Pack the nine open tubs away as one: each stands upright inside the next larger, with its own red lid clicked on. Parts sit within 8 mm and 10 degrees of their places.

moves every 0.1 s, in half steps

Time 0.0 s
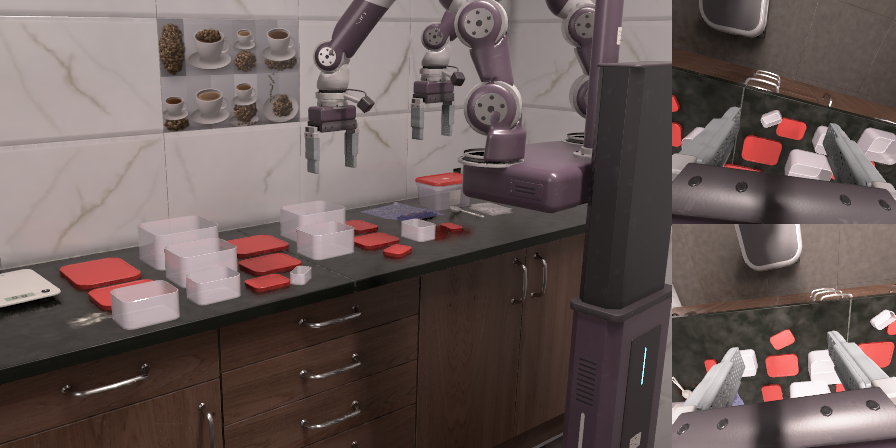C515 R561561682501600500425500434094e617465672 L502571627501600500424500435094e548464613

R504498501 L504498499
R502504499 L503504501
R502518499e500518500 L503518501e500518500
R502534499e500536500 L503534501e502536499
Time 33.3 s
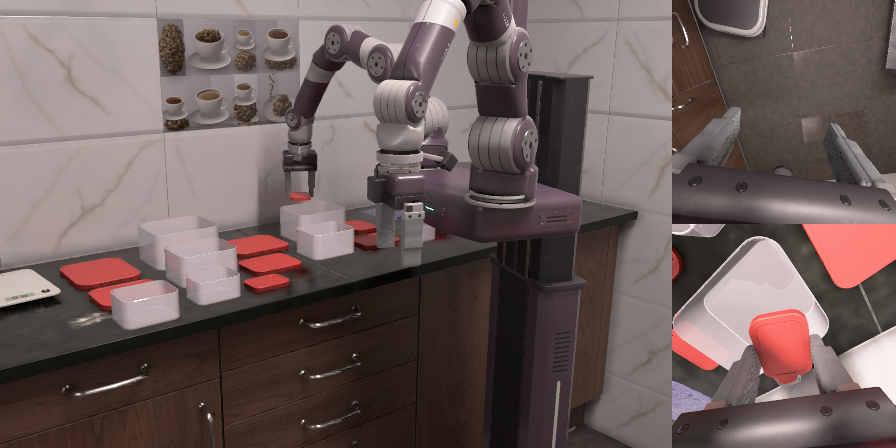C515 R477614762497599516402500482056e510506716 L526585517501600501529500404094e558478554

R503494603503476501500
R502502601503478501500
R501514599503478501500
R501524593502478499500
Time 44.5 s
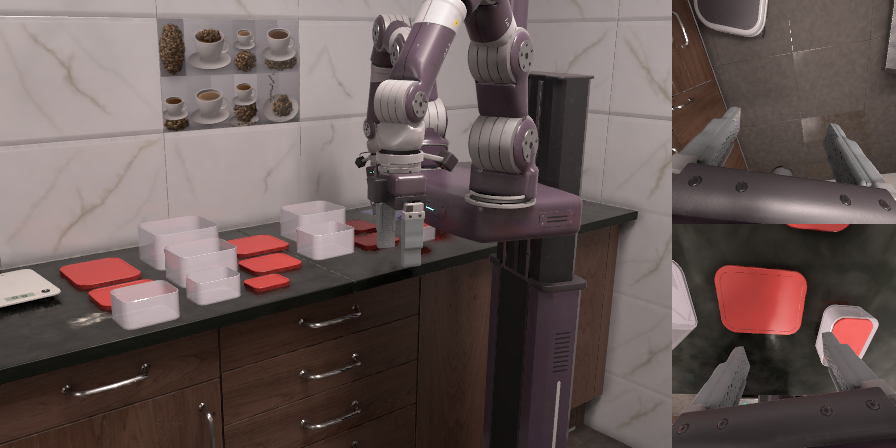C515 R539621739513599490562499579083e539500720 L526585517501600500529500404094e558478554

R405492447500466506500
R407494442500466506500
R408496439500466506500
R412498436500466506500
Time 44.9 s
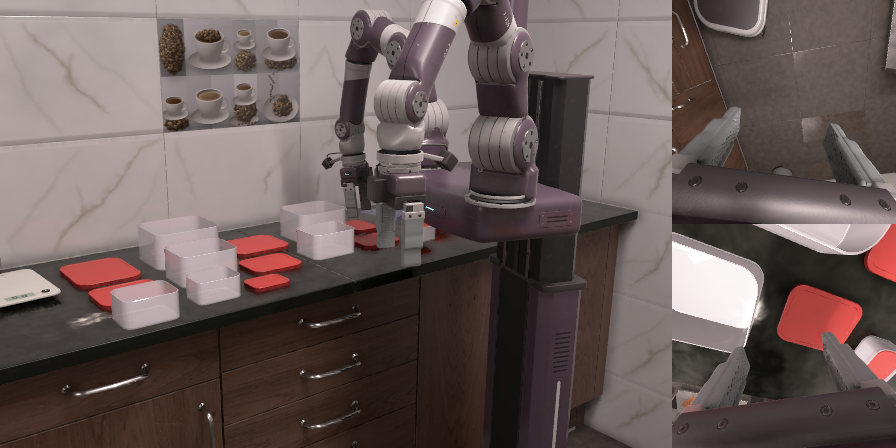C515 R517620726513599495538499593083e525497711 L526585517501600500529500404094e558478554

R414500431500466506500
R415502428500466506500
R418502425498466507500
R421502422498464507500
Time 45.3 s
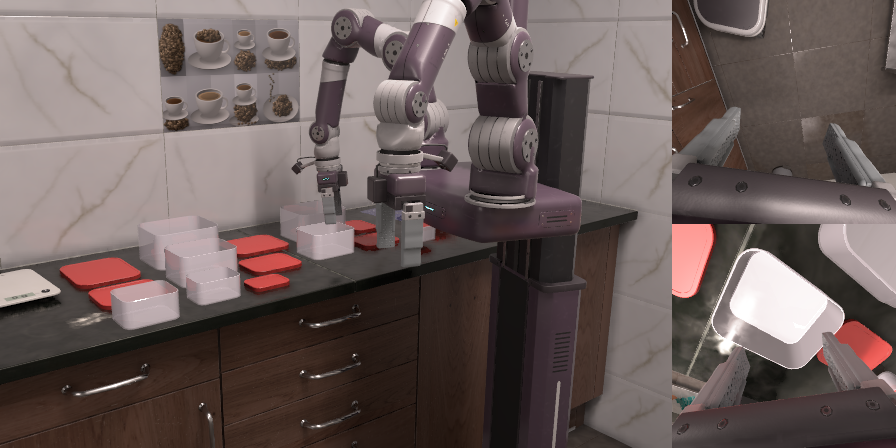C515 R500620711510599499513499599083e514497700 L526585517501600500529500404094e558478554

R425504419498464505500
R428504415498466505500
R433506413496466506500
R436506410496466508500
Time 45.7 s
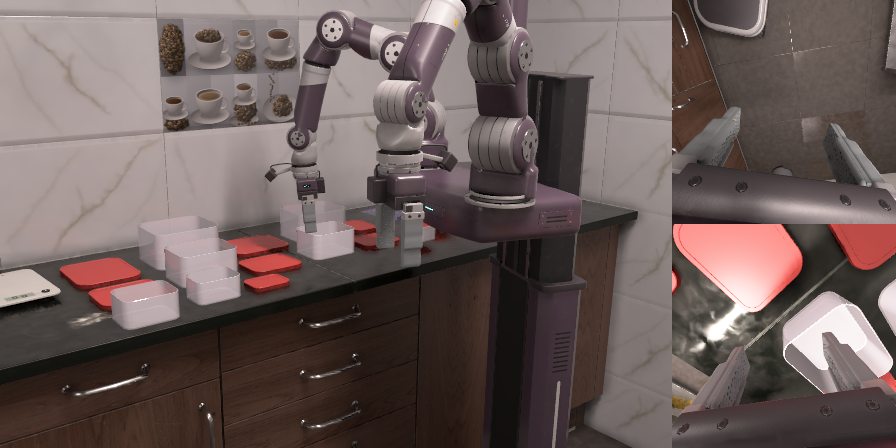C515 R485621693508600501488500599083e505498687 L526585517501600500529500404094e558478554

R440508409496466508500
R443510406498466505500
R445512405498466505500
R449514404496468506500
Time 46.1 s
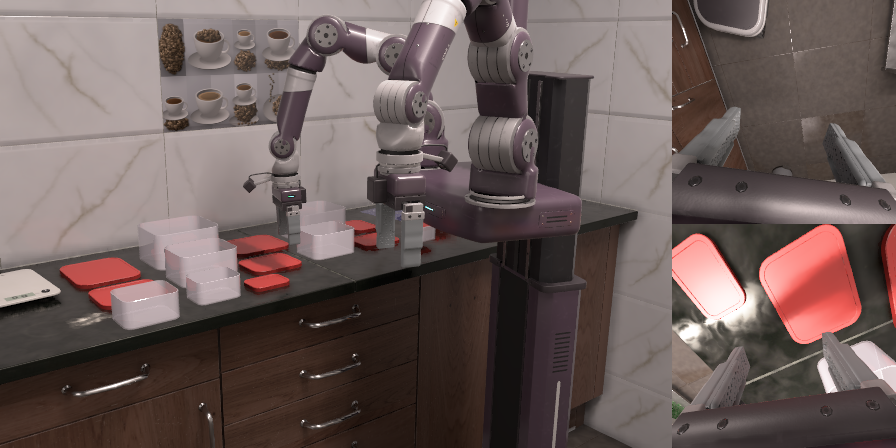C515 R473623674504600502464499593083e499501674 L526585517501600500529500404094e558478554

R453518402495468504500
R457522403495468504500
R464528411495472504500
R473534425495478504500
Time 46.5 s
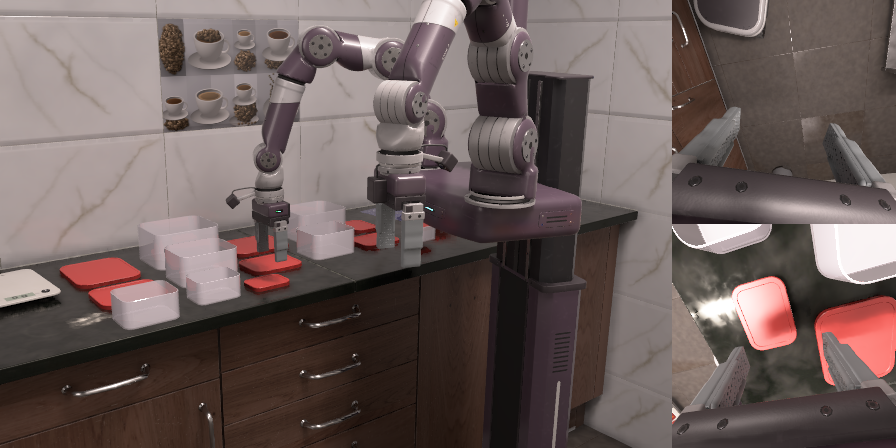C515 R465629655502600501445500584083e493507661 L526585517501600501529500404094e558478554

R482536449497484503500
R490534472497490503500
R496520489
hold
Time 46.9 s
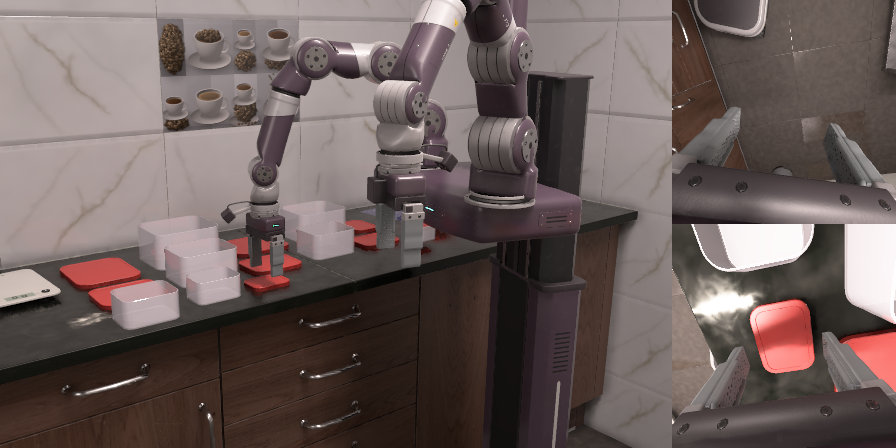C515 R463634649501600500440501580083e490513656 L526585517501600501529500404094e558478554

R502500499
hold
R503502501
R501512502
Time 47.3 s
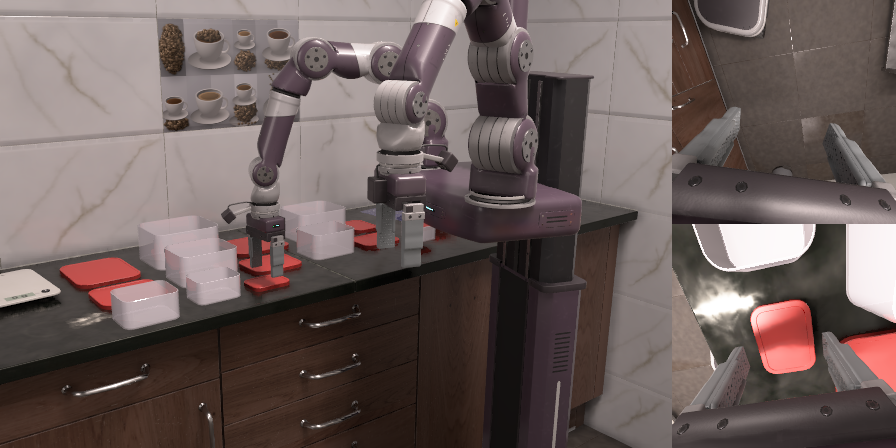C515 R463635649501600500440501580083e490514656 L526585517501600501529500404094e558478554

R503526501
R503532501
R501530502501500502500
R501520502
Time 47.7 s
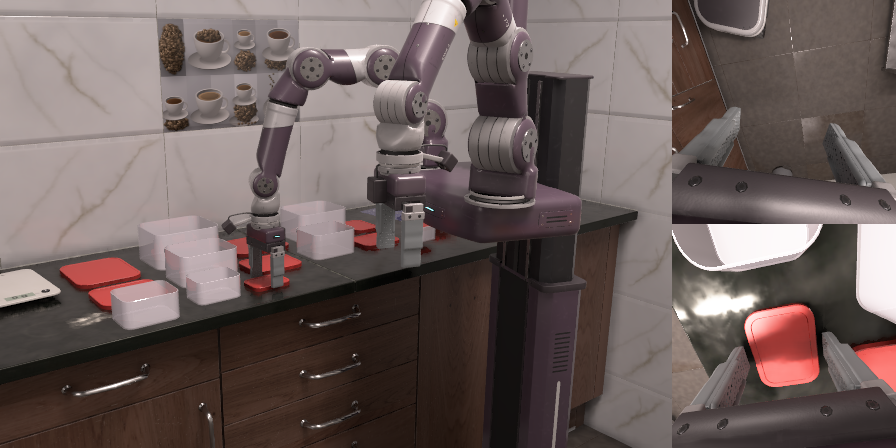C515 R463642649501600500440500580083e488519655 L526585517501600501529500404094e558478554

R503512501
hold
hold
hold
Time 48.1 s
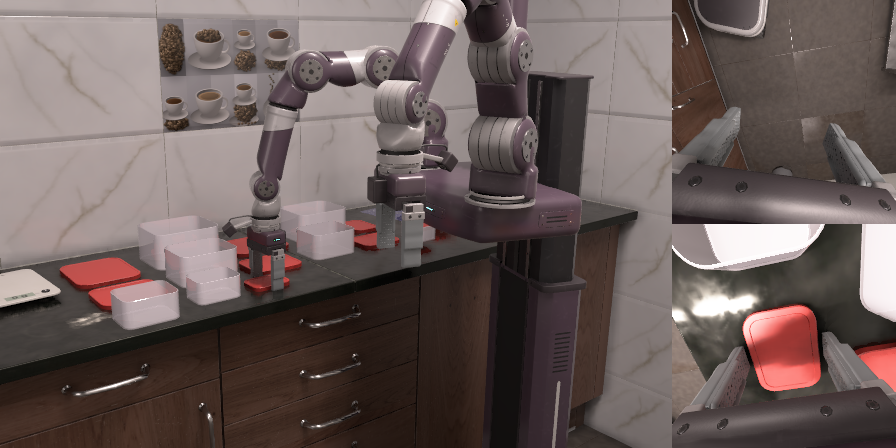C515 R463643649500600500440500580083e488520655 L526585517501600501529500404094e558478554

R501498502500500500477
hold
hold
hold
R503488503
